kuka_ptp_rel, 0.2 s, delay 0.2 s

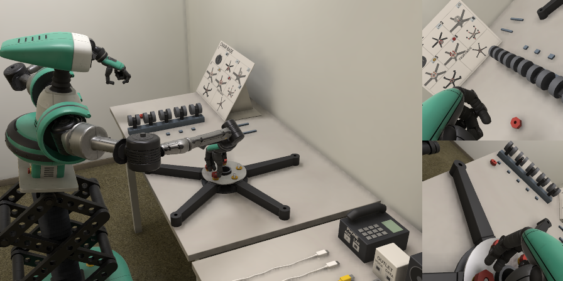R joints 112 58 -107 81 133 -74 -82, 540 -260 75, 0 -1 -100, -10 99 -1, 35, tips 15 22 125, 23 72 126, 6 72 125, -10 40 66, -21 39 59. L joints 111 123 -80 124 104 -69 -14, 356 462 182, 1 1 -100, -97 26 -1, 21, tips 17 -22 107, 17 -72 108, 7 -44 75, -9 -40 66, -22 -39 60. Torso joints 166. Base. Camera 16 -1617 954, 31 83 -46, 93 -37 -3

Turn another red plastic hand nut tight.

R: PTP_REL {A1 -0.77, A2 -8.48, A3 -1.22, A4 -7.92, A5 -4.56, A6 -12.33, A7 -21.05}
R: GRIP(35.6)
